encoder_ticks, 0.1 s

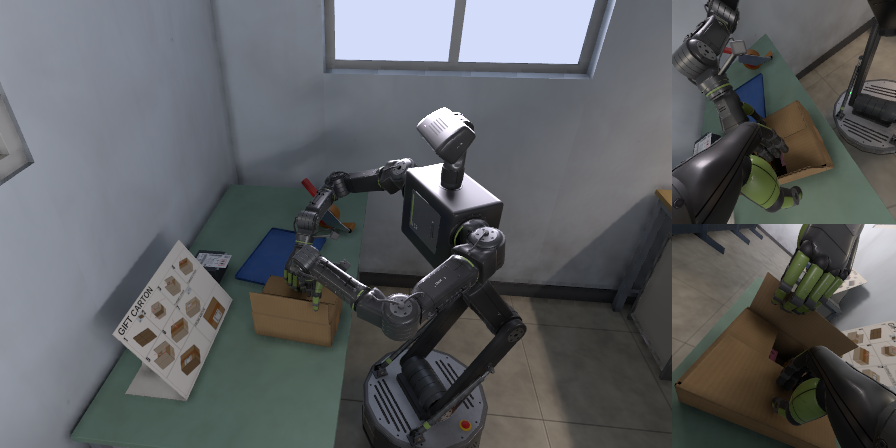R joints 49 53 -60 113 66 -58 2, 449 -151 120, 0 1 -100, 63 77 1, 16, tips 15 31 125, 21 62 126, 4 62 125, -12 63 122, -27 65 109. L joints 79 21 -78 85 99 -80 -50, 452 6 193, 8 17 -98, 37 91 19, 52, tips 15 -12 124, 21 -78 125, 4 -79 125, -12 -80 122, -28 -82 110. Torso joints 425. Base. Camera 744 988 1177, -28 -77 -57, -94 35 -1
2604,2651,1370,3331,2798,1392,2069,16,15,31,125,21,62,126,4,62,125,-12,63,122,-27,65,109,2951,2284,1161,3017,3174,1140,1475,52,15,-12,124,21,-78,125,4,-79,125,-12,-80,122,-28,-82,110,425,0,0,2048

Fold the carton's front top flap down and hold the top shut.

2590,2651,1366,3323,2790,1412,2062,2,14,37,123,21,63,126,4,62,125,-12,63,122,-27,65,109,2939,2268,1152,3027,3157,1157,1499,50,15,-15,124,21,-79,125,4,-79,125,-12,-80,122,-28,-82,110,425,0,0,2048
